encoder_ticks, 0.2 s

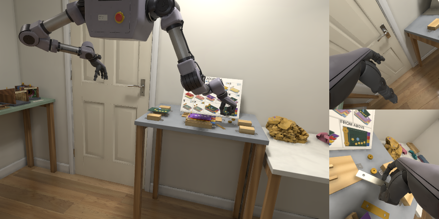R joints -7 26 86 -7 -60 63, 413 -524 59, 0 0 -100, 60 -80 0, 6, tips 15 31 108, 22 57 110, 5 45 63, -12 43 56, -28 40 51. L joints -49 55 142 4 -55 53, 291 341 216, 0 0 -100, -100 0 0, 96, tips 15 12 123, 26 -105 124, 5 -106 125, -16 -106 122, -40 -102 103. Torso joints 757. Base. Camera -958 -624 400, 91 34 -24, 37 -93 7
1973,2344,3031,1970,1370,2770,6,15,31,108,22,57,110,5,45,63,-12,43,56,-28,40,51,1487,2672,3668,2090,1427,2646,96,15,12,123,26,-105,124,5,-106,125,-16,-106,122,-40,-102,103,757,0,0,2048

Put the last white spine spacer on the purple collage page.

1972,2343,3031,1968,1370,2770,0,16,38,105,21,49,106,5,45,63,-12,43,56,-27,40,51,1487,2672,3668,2090,1427,2647,96,15,12,123,26,-105,124,5,-106,125,-16,-106,122,-40,-102,103,757,-6,51,2077
